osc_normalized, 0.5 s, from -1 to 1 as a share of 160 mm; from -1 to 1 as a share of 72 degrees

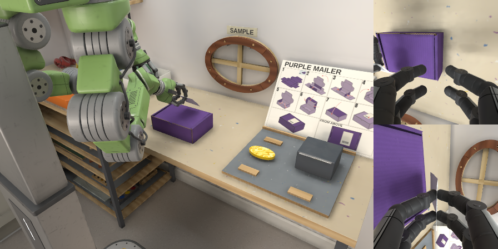R 514 -22 175, 82 2 -57, 57 1 82, 0, tips 19 -3 146, 18 8 146, -18 7 146, -18 -5 145. L 506 152 204, 11 -31 -94, 1 95 -31, 28, tips 18 22 147, 18 -22 147, -18 -22 147, -18 22 147. Base. Camera -288 -741 682, 65 57 -51, 63 -78 -7

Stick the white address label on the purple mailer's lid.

[-0.006, -0.009, -0.003, 0.000, 0.000, 0.000, 1.00, 0.000, 0.000, 0.000, 0.000, 0.000, 0.000, 0.000, 0.000, 0.000, 0.000, 0.000, 0.000, 0.000, 0.000, 0.000, 0.000, 0.000, 0.000, 0.56, 0.000, 0.000, 0.000, 0.000, 0.000, 0.000, 0.000, 0.000, 0.000, 0.000, 0.000, 0.000, 0.000, 0.000, 0.000]
